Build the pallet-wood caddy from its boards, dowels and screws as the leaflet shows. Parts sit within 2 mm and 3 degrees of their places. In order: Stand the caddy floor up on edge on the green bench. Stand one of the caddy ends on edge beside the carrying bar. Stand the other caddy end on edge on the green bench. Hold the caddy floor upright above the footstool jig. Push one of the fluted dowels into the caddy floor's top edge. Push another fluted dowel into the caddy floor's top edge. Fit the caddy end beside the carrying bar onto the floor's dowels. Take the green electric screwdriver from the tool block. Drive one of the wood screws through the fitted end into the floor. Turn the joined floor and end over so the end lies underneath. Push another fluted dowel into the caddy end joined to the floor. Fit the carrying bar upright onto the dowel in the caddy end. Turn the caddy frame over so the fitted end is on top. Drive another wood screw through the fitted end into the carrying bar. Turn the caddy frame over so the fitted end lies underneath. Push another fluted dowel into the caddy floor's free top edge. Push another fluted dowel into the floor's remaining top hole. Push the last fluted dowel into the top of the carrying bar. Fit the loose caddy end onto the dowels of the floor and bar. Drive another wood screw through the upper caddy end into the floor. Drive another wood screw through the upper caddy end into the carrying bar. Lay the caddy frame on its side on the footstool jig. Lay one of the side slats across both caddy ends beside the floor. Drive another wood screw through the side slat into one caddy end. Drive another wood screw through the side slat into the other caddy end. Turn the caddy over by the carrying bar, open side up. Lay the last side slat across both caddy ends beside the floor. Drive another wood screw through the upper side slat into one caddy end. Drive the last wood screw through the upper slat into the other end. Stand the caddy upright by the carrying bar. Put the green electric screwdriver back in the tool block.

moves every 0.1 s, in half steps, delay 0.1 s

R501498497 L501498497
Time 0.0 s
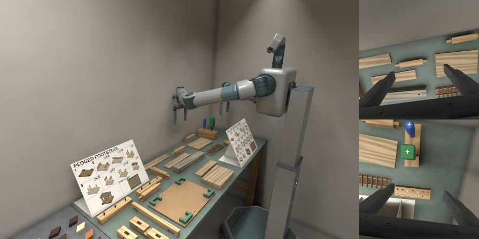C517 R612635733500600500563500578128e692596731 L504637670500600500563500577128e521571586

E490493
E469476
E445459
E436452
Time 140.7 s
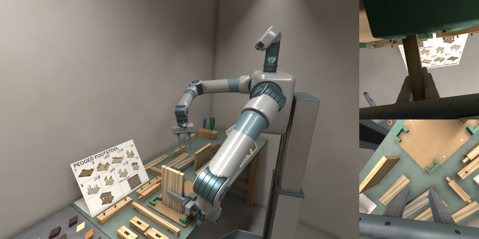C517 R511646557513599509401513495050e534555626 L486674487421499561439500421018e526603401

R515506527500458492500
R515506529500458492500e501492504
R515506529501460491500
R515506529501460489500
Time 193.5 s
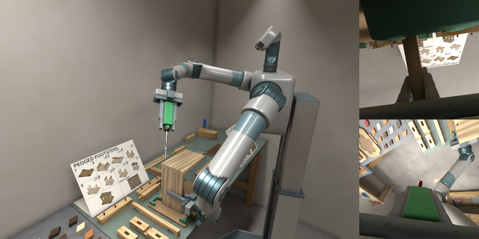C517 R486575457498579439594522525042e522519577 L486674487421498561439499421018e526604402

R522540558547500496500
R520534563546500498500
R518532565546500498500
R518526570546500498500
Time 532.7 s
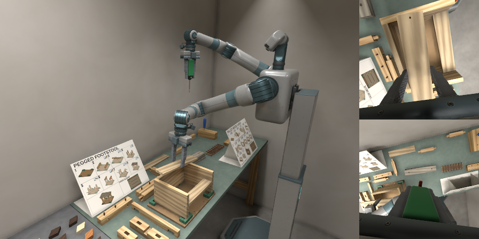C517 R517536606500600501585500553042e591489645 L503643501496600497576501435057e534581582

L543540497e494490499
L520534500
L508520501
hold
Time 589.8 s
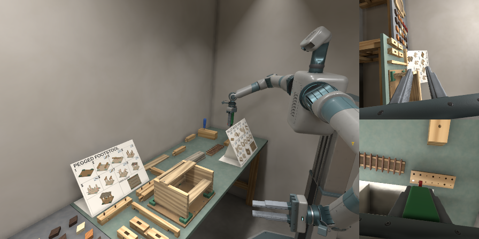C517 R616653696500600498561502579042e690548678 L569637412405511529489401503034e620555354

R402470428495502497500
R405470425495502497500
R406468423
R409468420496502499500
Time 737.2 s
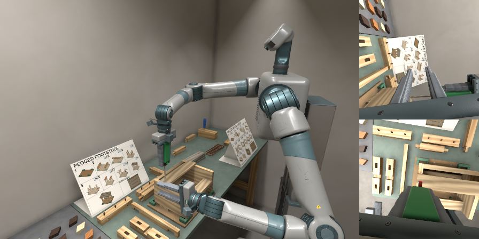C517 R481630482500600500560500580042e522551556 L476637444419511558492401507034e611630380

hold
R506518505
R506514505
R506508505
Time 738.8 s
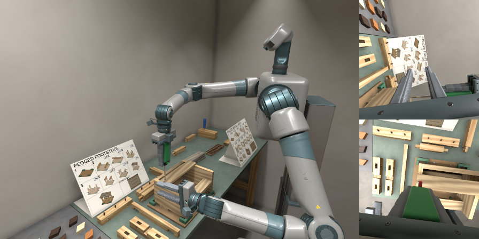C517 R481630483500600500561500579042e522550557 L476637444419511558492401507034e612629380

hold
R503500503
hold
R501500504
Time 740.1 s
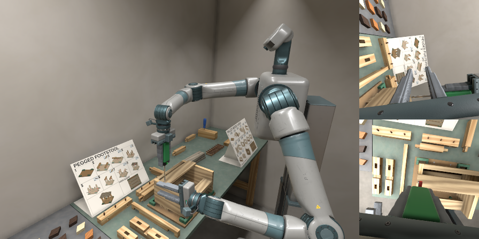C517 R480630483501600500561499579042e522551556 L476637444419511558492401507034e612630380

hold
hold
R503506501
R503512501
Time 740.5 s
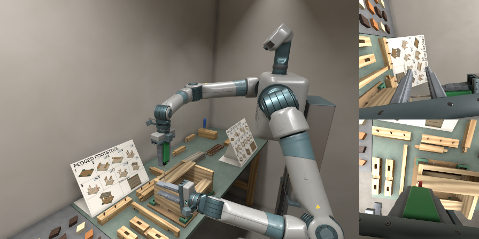C517 R480630483500600501561499579042e522550556 L476637444419511558492401507034e612629380

R504516501
R504518501
R503520501
hold
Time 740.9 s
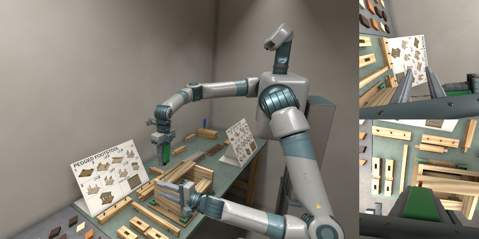C517 R480630483500600501561499580042e522551555 L476637444419511558492401507034e612629380

hold
R503520503
hold
R505520503
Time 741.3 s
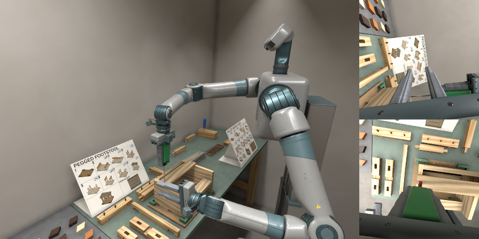C517 R480630483500600501560499580042e522551555 L476637444419511558492401507034e611630380

hold
hold
hold
hold
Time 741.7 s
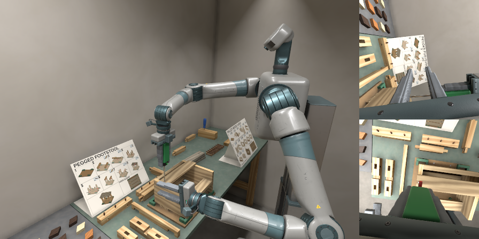C517 R480630483500600501560499580042e522551555 L476637444419511558492401507034e611630380

hold
hold
hold
hold
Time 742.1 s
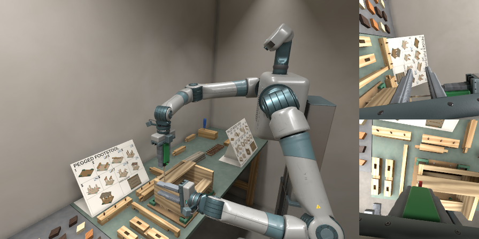C517 R480631483500600501560499580042e522551555 L476637444419511558492401507034e612630380

hold
hold
hold
R503514503
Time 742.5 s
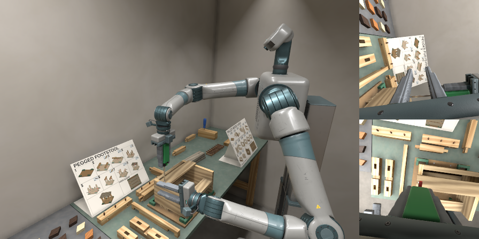C517 R480631483500600501560499580042e522551555 L476637444419511558492401507034e612630380

R503516503
R503518503
hold
R504520501
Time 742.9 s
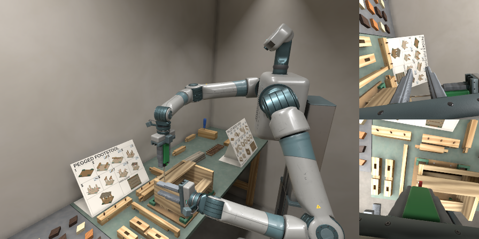C517 R480631483500600501560499580042e522552555 L476637444419511558492401507034e612629380

hold
R504520501
R503520503
R503520503
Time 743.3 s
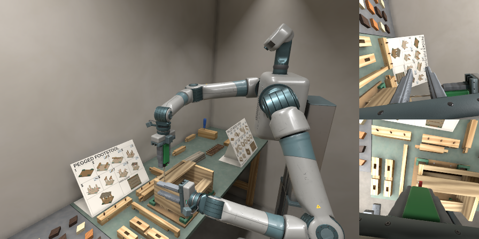C517 R480631483500600502560499580042e522552555 L476637444419511558492401507034e611630380

R503520503
hold
R505520503
R505520503
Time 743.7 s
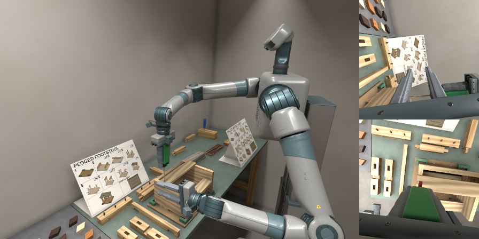C517 R480632483500600501560499580042e522552555 L476637444419511558492401507034e611630380

hold
R503520503
R503520503
R503520503
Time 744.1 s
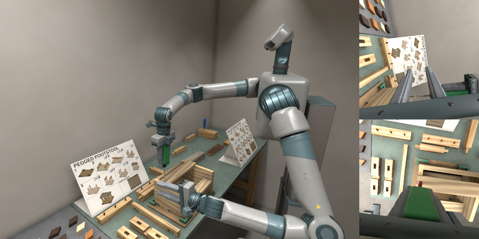C517 R480632483500600501560499580042e522552555 L476637444419511558492401507034e611630380

hold
R505520503
hold
R505520503
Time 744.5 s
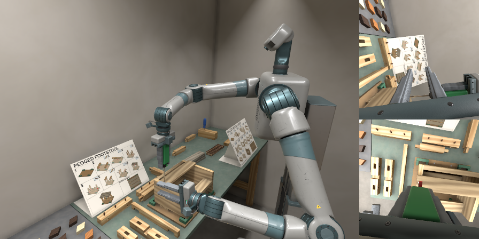C517 R480632483500600501560499580042e522553555 L476637444419511558492401507034e611630380

hold
R503520503
hold
R503520503
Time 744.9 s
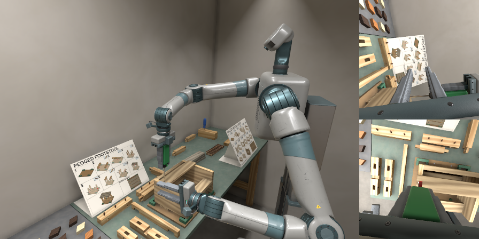C517 R480633483500600501560499580042e522553555 L476637444419511558492401507034e611630380

hold
R505520503
hold
R505520503
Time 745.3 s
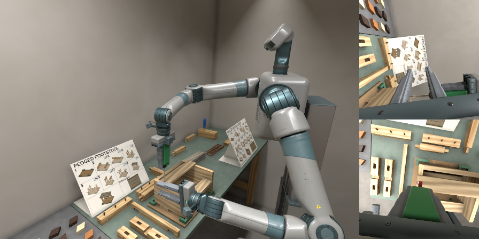C517 R480633483500600501560499580042e522553555 L476637444419511558492401507034e611630380

hold
R503520503
hold
hold
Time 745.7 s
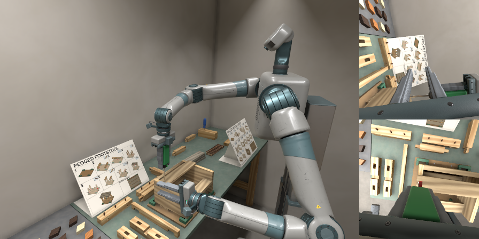C517 R480633483500600501560499580042e522553555 L476637444419511558492401507034e611630380

hold
hold
R505520503
hold
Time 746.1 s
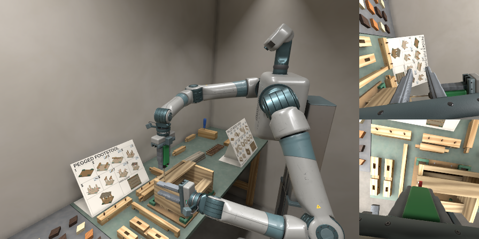C517 R480633483500600501559499580042e522553555 L476637444419511558492401507034e611630380

hold
hold
R503520503
hold
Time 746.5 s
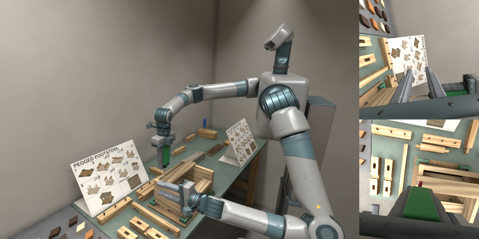C517 R480633483500600501559499581042e522553555 L476637444419511558492401507034e611630380

hold
R505516503
R505510503
R503502503
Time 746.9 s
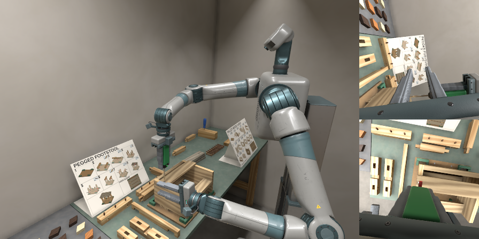C517 R480633483500600501559499581042e522553555 L476637444419511558492401507034e611630380

R503492503
R505478503
R505464503
R504450501
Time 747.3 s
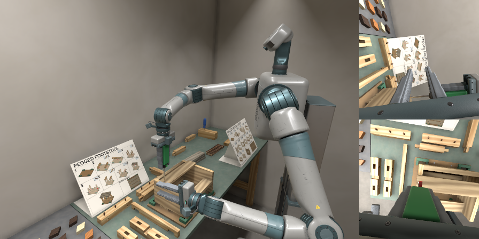C517 R480632483500600501561499579042e522552556 L476638444419511558491401507034e612630380

R504448501
R504454501
R503468501
R502482499
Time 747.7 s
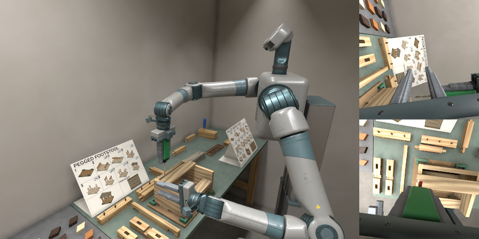C517 R480624483500600501561499579042e521548556 L476637444419511558492401507034e612629380

hold
R504494501
hold
hold
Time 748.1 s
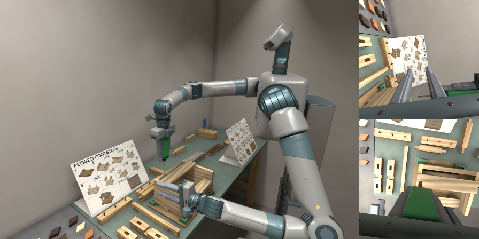C517 R480623483500600501561499579042e521547556 L476637444419511558492401507034e612629380

hold
hold
R504498505
R506498506
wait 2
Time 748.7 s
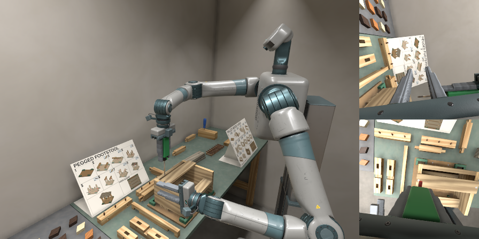C517 R480623483500600501561499579042e521548557 L476638444419511558492401507034e612629380

hold
hold
R497484509
R488468521e501480508
R474442538e498462515
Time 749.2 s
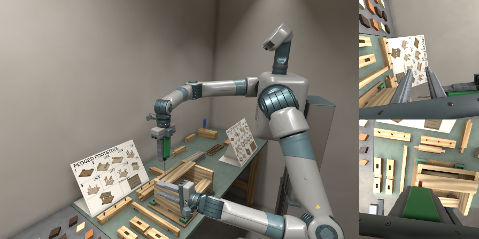C517 R480622484500600501561499579042e521546558 L476638444419511558492401507034e612629380

R462422554e501452523
R455410564e502448527
R452402568e503446524
R452402568e504448518
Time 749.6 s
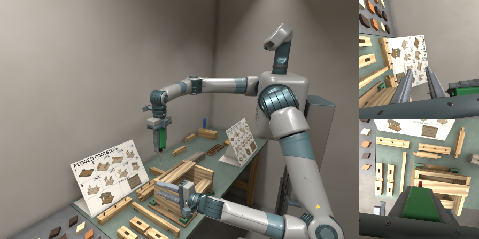C517 R474612491500600501561499579042e521540561 L476638444419511558492401507034e612629380

R455406564e504448511
R466422553
R477444539
R488466523
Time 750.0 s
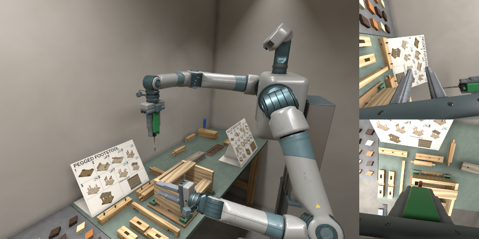C517 R466596502501600501561499579042e522531565 L476638444419511558492401507034e612629380

hold
hold
hold
hold
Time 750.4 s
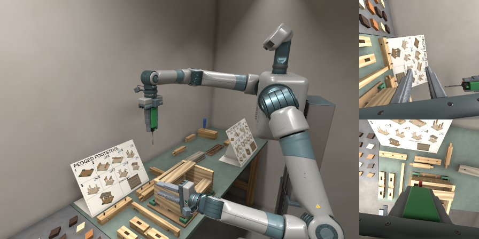C517 R464592505501600501561499579042e523529565 L476638444419511558492401507034e612629380

B498494500
B493483500
B488470500
B485459499
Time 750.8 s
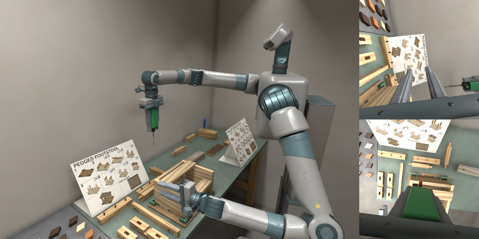C517 R467593509501600502561498579042e527529572 L479638448420511558491401507034e616629385

B482451499
B479445499
B477441499
B477440499
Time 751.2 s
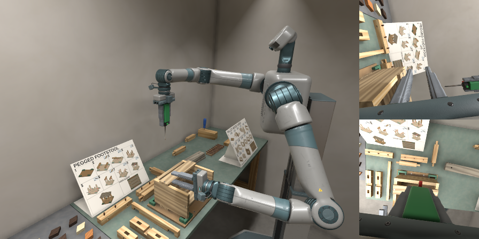C517 R481592528500600501561499579042e538529586 L493637468420511559492401507034e627629399

B478443499
B480448499
B483455499
B487464499
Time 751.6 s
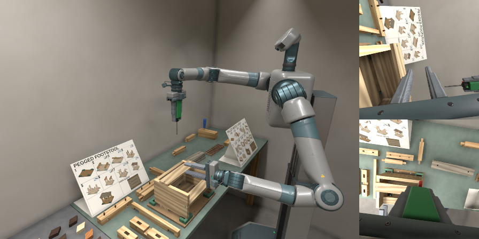C517 R497592548500600501561499579042e555529606 L509637488420511559492401507034e643629420

B491475499
B495487500
hold
hold
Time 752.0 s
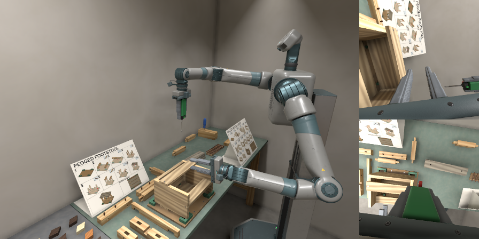C517 R503592557500600501561499579042e562529616 L515637496420511559492401507034e650629430

hold
hold
hold
hold
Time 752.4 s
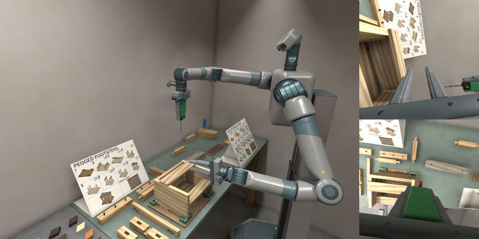C517 R502593555501600502561498579042e562529616 L514638494420511559492401507034e650629429

hold
hold
hold
hold
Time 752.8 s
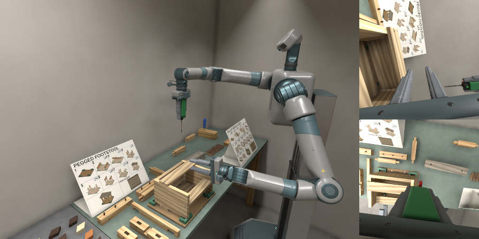C517 R503592556500600501561499579042e562529616 L515638495420511559492401507034e650629430

hold
hold
L503498503495502504519
R504496501 L503498503490504507500
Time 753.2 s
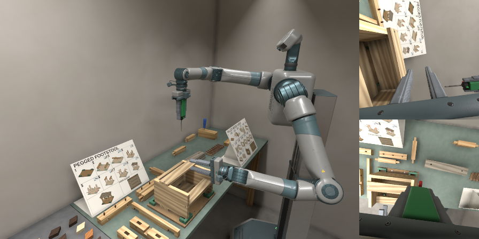C517 R503592556500600501561499579042e562529616 L515638495420511559492401508048e650629430

L503500501481508512500
L503502503474510517500
L503502503469512521500
L506502504465514522500
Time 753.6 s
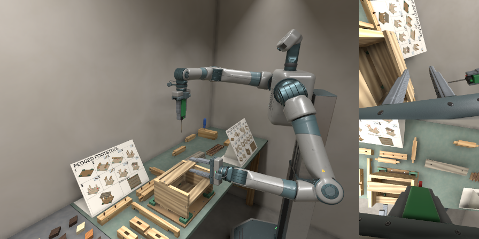C517 R503592555500600501561499579042e562529616 L515638496422512562502402521053e648628427

L506502504465514522500
L508504504463514522500
L508504504463516522500
L509506501463516522500
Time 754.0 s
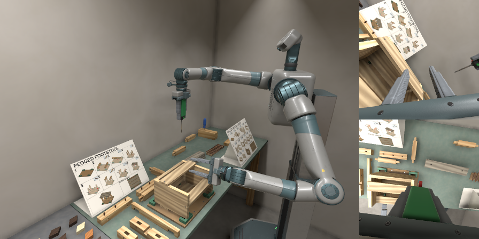C517 R503592556500600501561499579042e562529616 L515639496425515565515409539053e646626424

L509504501463516522500
L511506501463514522500
L513506502463514522500
L515506501464514520500
